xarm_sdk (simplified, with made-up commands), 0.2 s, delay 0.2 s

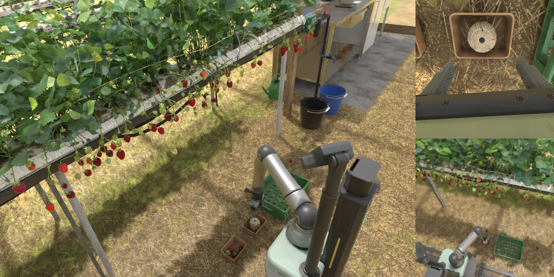R 441 -212 197, 0 0 -100, 9 -100 0, 96. Camera -229 894 1781, 56 -58 -59, -75 -65 -8
arm.set_servo_cartesian([440.5, -211.6, 197.1, -180.0, 0.1, 5.0])
arm.set_gripper_position(742)

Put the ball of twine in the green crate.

arm.set_servo_cartesian([440.6, -211.7, 173.2, -180.0, 0.1, 5.0])
